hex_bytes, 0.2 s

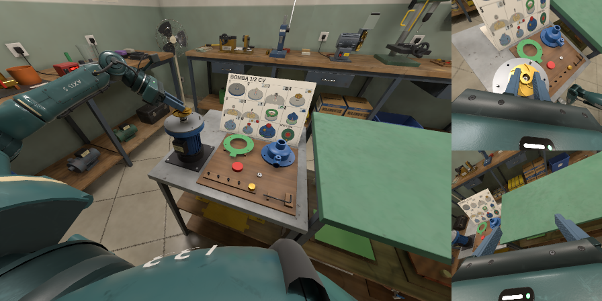R 535 14 -84, 26 50 82, 92 14 -38, 110. L -165 249 513, 70 67 25, 34 -1 -94, 26. Base. Head 20 42. Camera 497, 0 68 74, 100 0 0

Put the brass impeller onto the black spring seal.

8008008008008008000007D57FD829800800800FE5800800800800800
